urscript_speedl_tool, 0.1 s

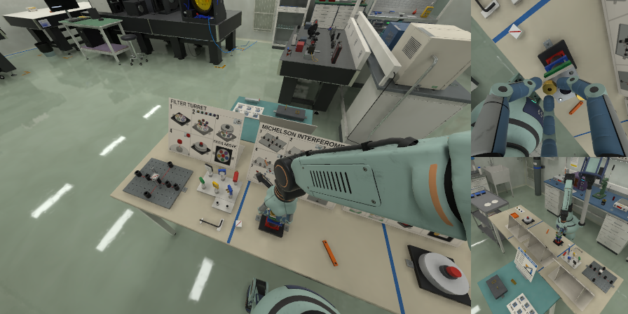R 132 536 190, 0 100 1, 99 0 16, 27, tips 0 -22 147, 18 11 146, -19 10 147. Base. Camera 699, 0 78 63, 100 0 0

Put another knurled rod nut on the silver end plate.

speedl(in_tool([-0.004, 0.001, 0.009, 0.02, -0.07, -2.10]), a=5)
rq_move(204)
set_thumb([0.000, 0.000, 0.000])
set_index([0.000, 0.000, 0.000])
set_middle([0.000, 0.000, 0.000])
set_base([0.000, 0.000, 0.00])
